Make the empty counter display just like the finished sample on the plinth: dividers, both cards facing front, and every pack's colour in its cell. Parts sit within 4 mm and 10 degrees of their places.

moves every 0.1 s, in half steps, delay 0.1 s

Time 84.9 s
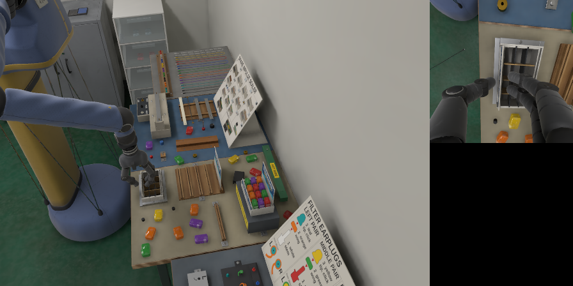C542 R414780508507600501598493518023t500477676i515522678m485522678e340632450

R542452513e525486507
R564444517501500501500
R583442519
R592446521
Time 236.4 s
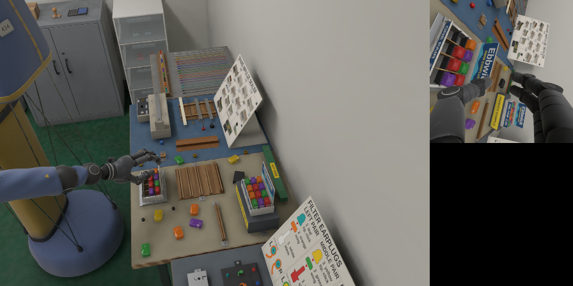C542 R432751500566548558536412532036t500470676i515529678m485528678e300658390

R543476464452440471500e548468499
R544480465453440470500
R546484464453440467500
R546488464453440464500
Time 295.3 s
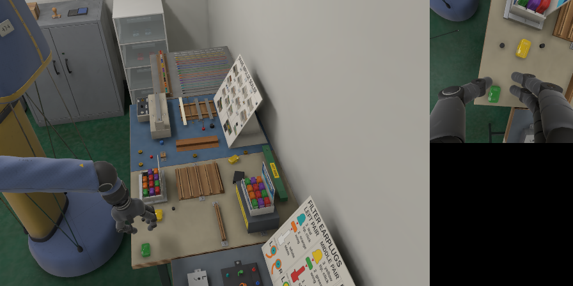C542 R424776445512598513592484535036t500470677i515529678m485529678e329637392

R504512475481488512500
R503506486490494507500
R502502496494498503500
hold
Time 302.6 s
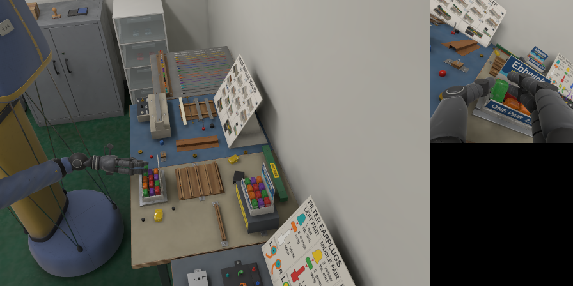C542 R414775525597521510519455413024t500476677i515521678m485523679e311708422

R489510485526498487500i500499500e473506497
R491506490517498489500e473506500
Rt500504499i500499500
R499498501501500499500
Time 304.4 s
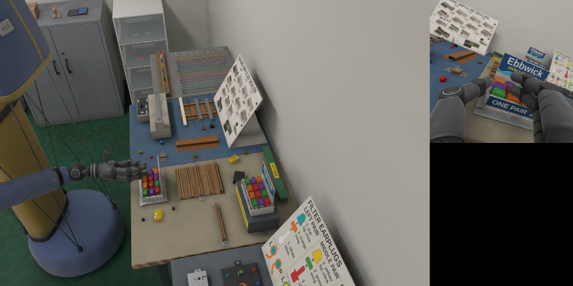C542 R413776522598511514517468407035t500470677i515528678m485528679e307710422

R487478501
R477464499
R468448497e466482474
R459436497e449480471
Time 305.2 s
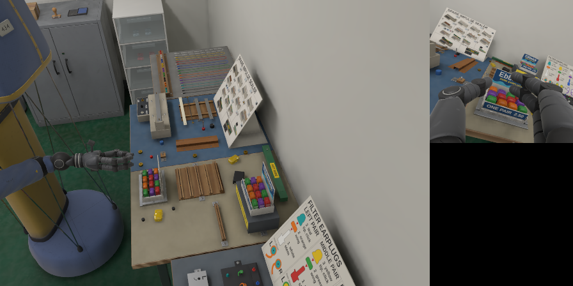C542 R401757520598512514517468407036t500470677i515528678m485528679e296702413

R466446496
R477464499
R489482502
hold
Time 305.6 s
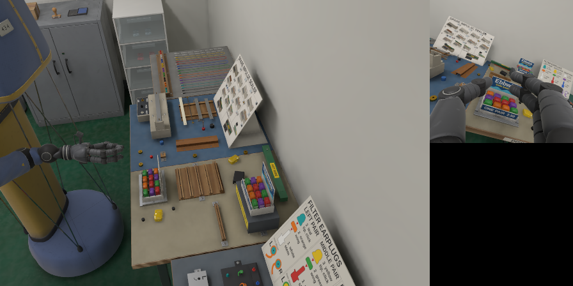C542 R394746519598512514518468407036t500470677i515528678m485528679e288698409

hold
hold
hold
hold
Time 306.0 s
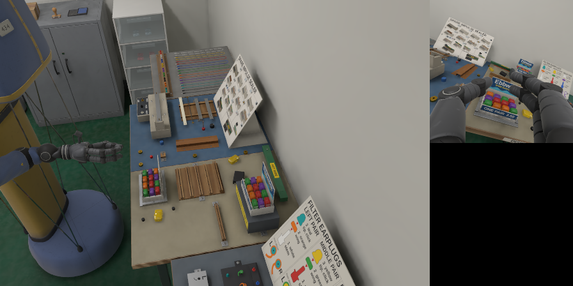C542 R393746519598511514517468407036t500470677i515528678m485528679e288698409

hold
hold
hold
hold
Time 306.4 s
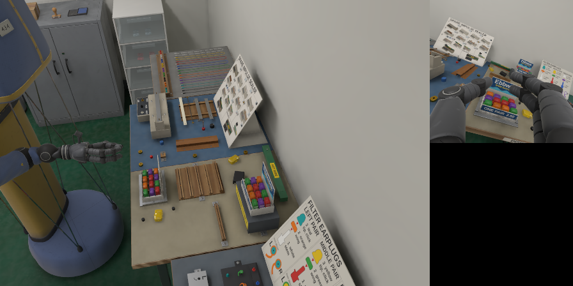C542 R393746519598511514517468407036t500470677i515528678m485528679e288698409

R499496501
hold
hold
hold
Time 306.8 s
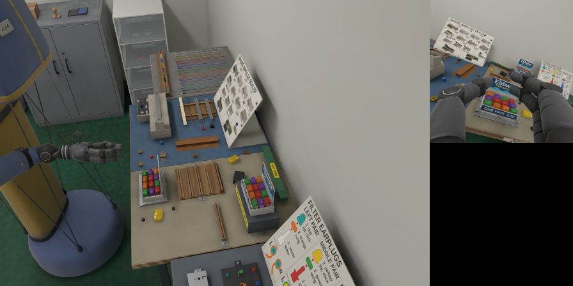C542 R393746519598511514517468407036t500470677i515528678m485528679e288698409

done
